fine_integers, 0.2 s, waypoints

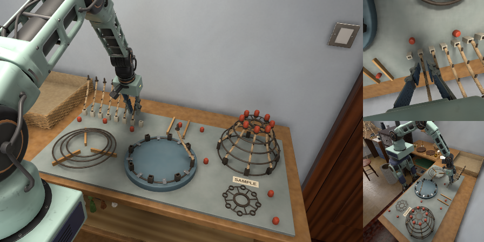R 703 48 80, 31 0 -95, 0 100 0, 23. Base. Camera -164 -320 686, 81 15 -57, 23 -97 8
70323,4760,7999,49,28219,-27,2324,0,0,0

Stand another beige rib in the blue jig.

70422,4770,7599,17,28189,-17,2325,-4,-7,0
